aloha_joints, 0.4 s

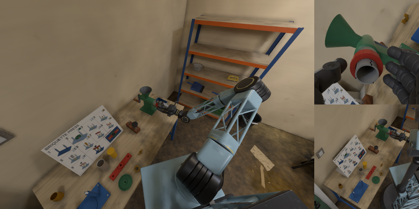R joints 61 67 39 126 -81 -56 147, 688 -13 970, 73 68 0, 26 -27 -93, 72, tips 0 -49 176, 30 46 178, 0 47 178, -30 45 178. Torso joints 542. Camera 18 182 1694, 67 -17 -72, -25 -97 0
[1.069, 1.161, 0.673, 2.196, -1.417, -0.979, 2.573, 0.48, 0.000, -0.049, 0.176, 0.030, 0.046, 0.178, 0.000, 0.047, 0.178, -0.030, 0.045, 0.178, 0.542]

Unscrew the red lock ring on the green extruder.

[1.074, 1.165, 0.678, 2.196, -1.418, -0.972, 2.679, 0.45, 0.000, -0.045, 0.176, 0.030, 0.042, 0.178, 0.000, 0.043, 0.178, -0.030, 0.042, 0.178, 0.542]
